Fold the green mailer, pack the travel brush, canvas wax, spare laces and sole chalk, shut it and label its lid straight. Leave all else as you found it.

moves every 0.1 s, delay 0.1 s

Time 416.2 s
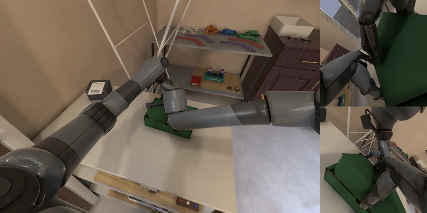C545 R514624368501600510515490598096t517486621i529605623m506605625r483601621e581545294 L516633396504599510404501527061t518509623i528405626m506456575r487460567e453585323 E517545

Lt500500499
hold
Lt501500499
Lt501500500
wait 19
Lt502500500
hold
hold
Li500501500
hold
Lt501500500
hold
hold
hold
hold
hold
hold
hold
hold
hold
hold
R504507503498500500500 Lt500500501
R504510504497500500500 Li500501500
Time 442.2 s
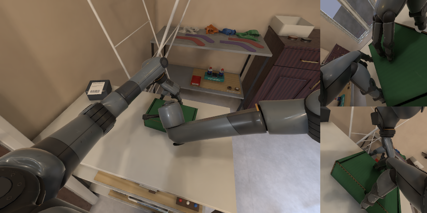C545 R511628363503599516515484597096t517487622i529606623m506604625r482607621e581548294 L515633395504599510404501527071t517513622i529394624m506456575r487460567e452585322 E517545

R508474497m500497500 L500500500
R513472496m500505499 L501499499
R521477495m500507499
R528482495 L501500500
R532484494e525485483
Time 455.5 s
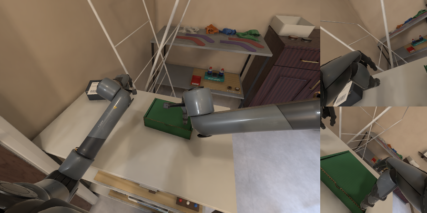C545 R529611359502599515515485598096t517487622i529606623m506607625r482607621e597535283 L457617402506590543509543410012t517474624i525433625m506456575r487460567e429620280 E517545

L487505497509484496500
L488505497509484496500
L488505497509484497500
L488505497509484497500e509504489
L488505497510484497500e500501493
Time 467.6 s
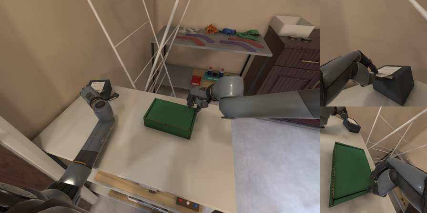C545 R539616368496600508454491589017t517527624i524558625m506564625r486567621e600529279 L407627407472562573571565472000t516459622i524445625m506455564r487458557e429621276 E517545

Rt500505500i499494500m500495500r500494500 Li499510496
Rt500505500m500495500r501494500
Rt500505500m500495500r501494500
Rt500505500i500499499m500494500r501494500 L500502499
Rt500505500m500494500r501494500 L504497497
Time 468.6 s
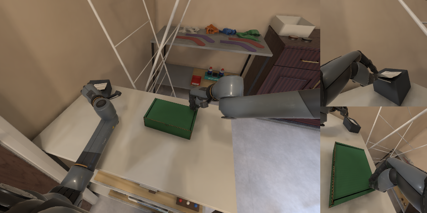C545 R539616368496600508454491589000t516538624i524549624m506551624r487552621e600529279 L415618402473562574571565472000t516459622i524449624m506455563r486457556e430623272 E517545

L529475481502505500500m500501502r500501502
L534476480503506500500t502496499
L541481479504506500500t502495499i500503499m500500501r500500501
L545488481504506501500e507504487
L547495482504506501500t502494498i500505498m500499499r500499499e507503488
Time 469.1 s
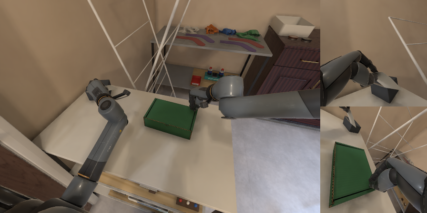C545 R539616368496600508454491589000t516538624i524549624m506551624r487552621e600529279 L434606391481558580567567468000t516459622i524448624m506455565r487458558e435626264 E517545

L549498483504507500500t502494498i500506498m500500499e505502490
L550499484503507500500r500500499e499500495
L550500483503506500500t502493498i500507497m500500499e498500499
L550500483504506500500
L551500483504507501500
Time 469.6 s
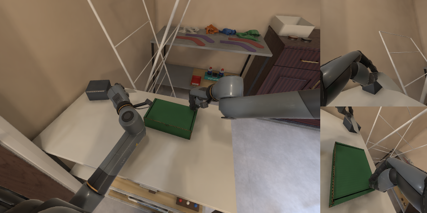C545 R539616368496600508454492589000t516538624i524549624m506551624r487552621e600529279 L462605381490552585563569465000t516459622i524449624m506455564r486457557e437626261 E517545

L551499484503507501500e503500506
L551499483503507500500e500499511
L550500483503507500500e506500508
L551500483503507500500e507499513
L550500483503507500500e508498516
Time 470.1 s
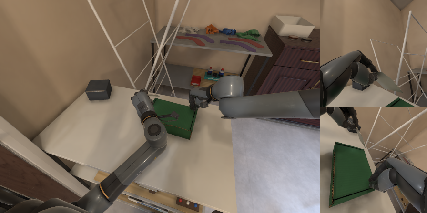C545 R539616368496600508454492589000t516538624i524549624m506551624r487552621e600529279 L490604372501546589558572462000t516458622i524448624m506455563r486457557e440626265 E517545

L548501484503506501500e511498515
L543505485502505500500e511497517
L537510487501503500500e511497516
L523509491e508498511
Ri500502500 L509503496500501500500
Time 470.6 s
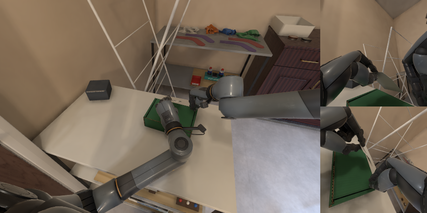C545 R539617368496600508454491589000t516538624i524549624m506551624r487552621e600529279 L513607364507542590554574461000t516458622i524448624m506455563r486457557e445625273 E517545

hold
hold
Rt501503498
hold
Ri500501500
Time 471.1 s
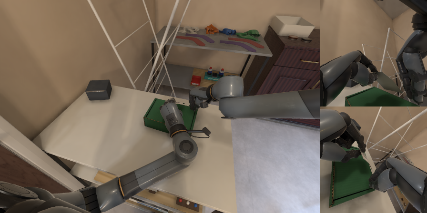C545 R539616368496600508454492589000t516538624i524549624m506551624r487552621e600529279 L514607364508542590554574460000t516458622i524448624m506455563r486457557e445625273 E517545

Rt501504499m500499500 L501503499500499500500
Ri500501500 L503512497500498500500e502499504
L504519495500497500500e502499503
L502520494
L499517493
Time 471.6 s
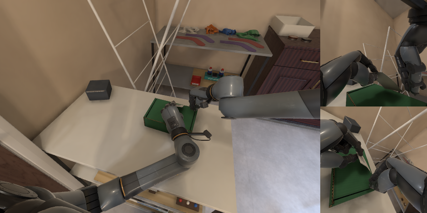C545 R539617368496600508454492589000t516538623i524549624m506550624r487552621e600529279 L515613362505542591555574462000t516458622i524448624m506455563r486457557e446625274 E517545

Rt500504499 L497516493
L497515493
Ri500502500 L497515494
Ri500502500 L498513495
Ri500502500 L500507497
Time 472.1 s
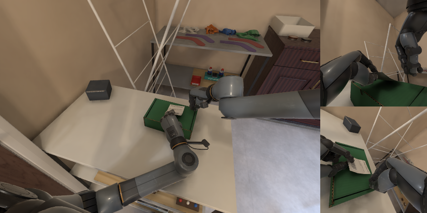C545 R539617368496600508454492589000t516538623i524549624m506550624r487552621e600529279 L514622359505542591555574462000t516458622i524448624m506455563r486457557e444625271 E517545

Ri500502500 L500502499
Ri500502500
Ri500502500
Ri500502500 Le497499505
Ri500502500 L501503499e492495519
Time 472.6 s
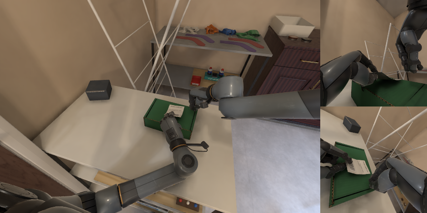C545 R539617368496600508454491589000t516538623i524549624m506550624r487552621e600529279 L514622359505542591555574463000t516458622i524448624m506455563r486457557e443625272 E517545

Ri500502500 Lt502492497i500506498e489490531
Ri500502500 Le488486536
Ri500502500 Le490483536
Ri500502500 Le492481536
R498500501i500502500 L497502500e495483529
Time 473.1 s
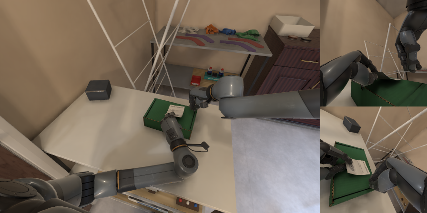C545 R539616368496600508454491589000t516538623i524549624m506550624r487552621e600529279 L514622358506542591555574462000t516458622i524448624m506455563r486457557e438617290 E517545

Ri500502500 Le498491515
Ri500502500
Ri500502500 Lt502494498i500505498
Ri500502500 Lt502498499i500502499
Ri500502500 Lt501499500i500501500m500501502r500501502
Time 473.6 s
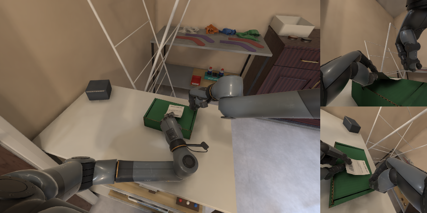C545 R539616368496600508454491589000t516538623i524549624m506550624r487552621e600529279 L514623358505542591555574462000t516458622i524448624m506455563r486457557e438615294 E517545

Ri500502500 L500500501500503500500m500501503e496501497
R501500499i500502500 L500500502500507500500r500501502e489502493
Ri500502500 L499500502500506500500t502497499i500502499m500500502
Ri500502500 L498500501500503500500t502496499i500503499
Ri500502500 Lt502495498i500504498m500500499
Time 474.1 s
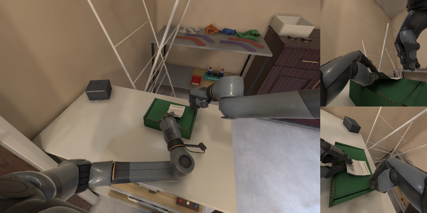C545 R539616368496600508454491589000t516538623i524549624m506550624r487552621e600529279 L514623359511542590552574458000t516459622i524448625m506456567r487458559e434615292 E517545

Ri500502500 Lt501498499i500502499m500500499
Ri500502500 Lm500499500
Ri500502500 L501499500499501500500m500500501r500500501
Ri500502500 L500499500497501501500
Ri500502500 L500499500496501502500
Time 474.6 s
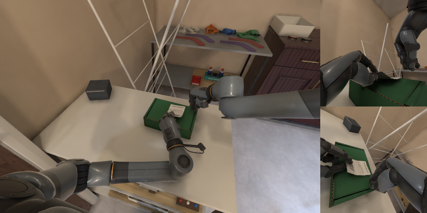C545 R539616368496600508454491589000t516538623i524549624m506550624r487552621e600529279 L514623359512543589552574457000t516459622i524447624m506456567r487458559e433615292 E517545

Ri500502500 L500499500496502502500
Ri500502500 L500500500496502501500
Ri500502500 L500500500
Ri500502500
hold
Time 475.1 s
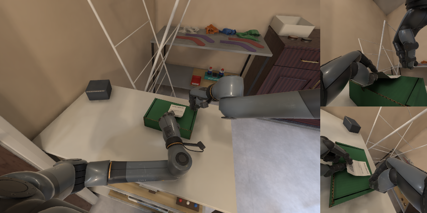C545 R539616368496600508454491589000t516538623i524549624m506550624r487552621e600529279 L514623359513549586549572451000t516459622i524447624m506456567r487458560e432615292 E517545

hold
R491502503
R476506509
R466509513e478511520 L499500500
R464510514e475511520
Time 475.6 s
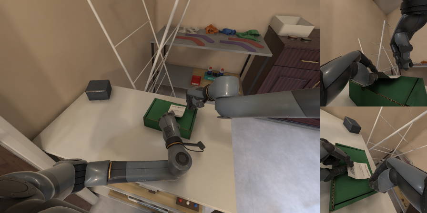C545 R532618370496600507454492589000t516538623i524549624m506550624r487552621e595531284 L514623359513549586549572451000t516459622i524447624m506456567r487458560e432615292 E517545

R469510511t500503499i500503500
R478511507i500503500
R489511504i500502500
R496510502i500502500 L501500500
R499509501i500502500
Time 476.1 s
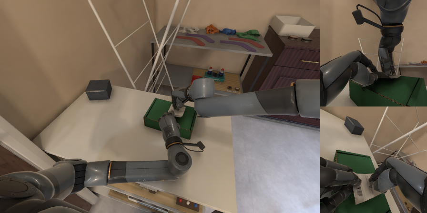C545 R521624375496600507454492589000t516538623i524549624m506550624r487552621e588538290 L514623359513549586549572451000t516459622i524447624m506456567r487458560e432615292 E517545

R500507500i500502500
R500506499t501503499i500502500
Rt502507498i500500499m500499500
Rt502509497i500498498m500498499 Lm500500501
Rt502509497i500498498
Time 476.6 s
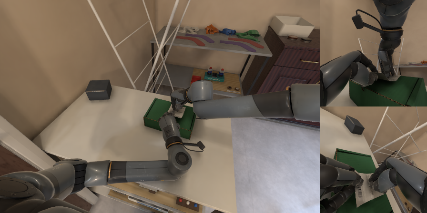C545 R520625375496600508454491589000t515539623i524549624m506550624r487552621e588539290 L514623359513549586549572451000t516459622i524447624m506456567r487458560e432615292 E517545

Rt502509497i500498498
Rt502509497i500498498
Ri500498498
Ri500497498 L499499501t501499500i500501500
Rt502510497i500497498 Lt500501500i500499500
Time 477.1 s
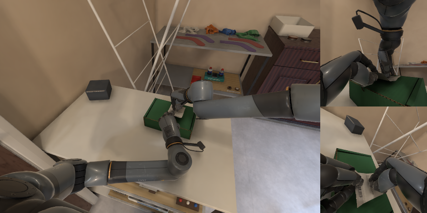C545 R520625375496600508454491589000t515540622i524548624m506550624r487552621e588539290 L514623359513549586549572451000t516459622i524447624m506456568r487458560e432615292 E517545

Rt503510497i500497498 L498498502500499500500
Rt502509497i500498498 L498498502t500502500i500498500
Ri500498498 L498498502i500497500
L498498502t500502500i501496500
Ri500498498 L496498496t500506500i500494500m500500503r500501503
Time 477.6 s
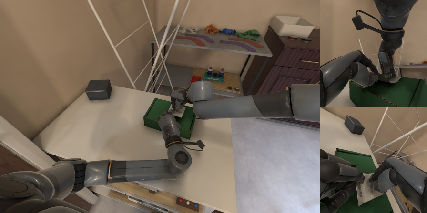C545 R520626375496600508454491589000t515540622i524548624m506550624r487552621e588539290 L513621360513549586549572452000t516463623i524445624m506456568r487458560e432615292 E517545

Ri500498498 L494499486t500507500m500500505r500501505
Ri500497498 L488497482t501507501i500496501m500500505r500501505
Rt503510497i500497498 L480491485t501503501m500500504r500500504
Ri500497498 L471487495t500499500
Rt503510498i500497498 L465484506499499501500t500498500i500499500
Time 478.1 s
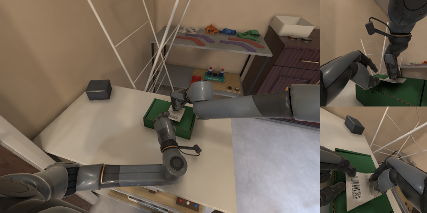C545 R520626375496600508454491589000t515540622i524548624m506550624r487552621e588540290 L506618353513549586549572452007t517471624i525439625m506456574r487460566e422613288 E517545

Ri500497498 L464483518497496501500t500504500i501494500m500500501e474485501
Ri500497498 L465484528495493501500t500507500i501492500e482486505
Rt503507498i500498499m500499499 L468486535493490502500t500507500e491489507
Rt502506498i500499499 L469488538492489503500e498492509
Rt502502499i500501500m500499500 L470489540491488503500e502493512
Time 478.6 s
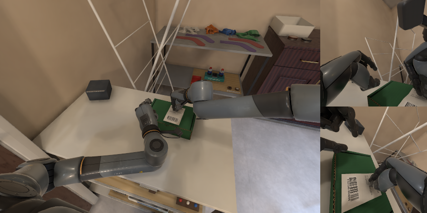C545 R520626375496600508454491589000t515540623i524549624m506550624r487552621e588540290 L487610366502557582553569451015t517476624i525431625m506456575r487459566e413607291 E517545

Rt502506498i500499499m500498500 L471490540491488502500e504493514
Rt502507497i500498498m500498499 L478491531493491502500
L490496514
Ri500499499
Rt501508497i500498498m500498499
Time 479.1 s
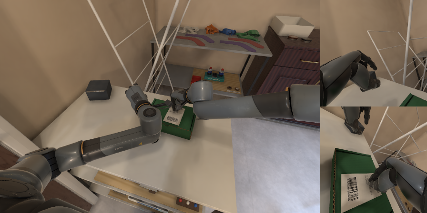C545 R520626375496600508454491589000t515540622i524549624m506550624r487552621e588540290 L475606380489565575558566451016t517477623i526431625m506456575r487459566e414604295 E517545

Rt501507497i500499498
hold
hold
Ri500498499 L500501501
Ri500497499
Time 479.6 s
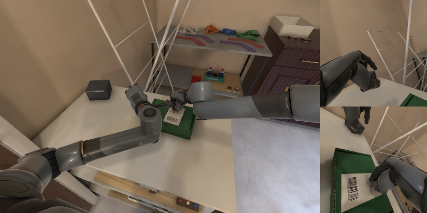C545 R520626375496600508454491589000t515541622i524551624m506550624r487552621e588540290 L475607380489565575558566452016t517477623i526431625m506456575r487459566e415604295 E517545

Rt502507498i500496499 L500501501
hold
hold
R501503502500499500500i500495498 L491500508494498502500
R502503503500498500500t502508498 L481499516488496503500
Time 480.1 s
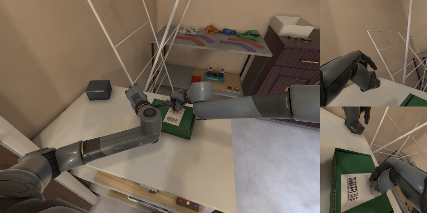C545 R520626375496600508454491588000t515541622i524551624m506550624r487552621e588540291 L475607380488566574558565451016t517477623i526431625m506456575r487459566e415604295 E517545

R502503504500498500500 L476499519486495504500
R502503504499498500500t502508498i500494498 L477500519486496504500
L477499519486496504500e499490511
L477499519486495505500e500489512
L477499519486495505500e502490512
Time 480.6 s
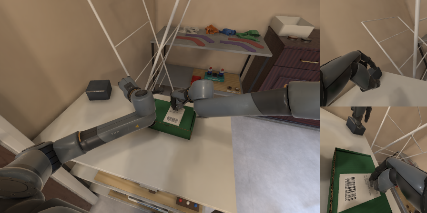C545 R521626376495600507451492587000t516542622i524551624m506550624r487552621e586538291 L462607390477581553558555440016t517477623i526431625m506456575r487459566e414599300 E517545

L480500517487496504500e503491511
L488500511493498502500
hold
hold
L500501500500500500500
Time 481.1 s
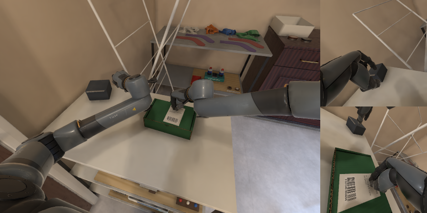C545 R521626376495600507451492587000t516542622i524551624m506550624r487552621e586538291 L454607395471587540558549435016t517477623i526431625m506456575r487459566e415597303 E517545

hold
hold
R498504492 L500500501
R495505484
R493504479500500500500
R492504478
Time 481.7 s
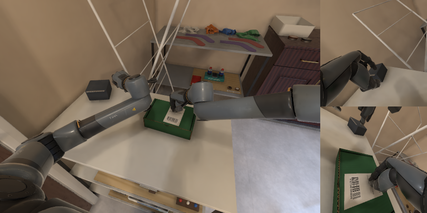C545 R519626371496600507452491587000t515543622i524551624m506551624r487552621e590540289 L454607395471587540559549435016t517477623i526431625m506456575r487459566e415597303 E517545

R492505478
R492505478
R492505478e509504495
R493505479e507503496
R496504486e504504498
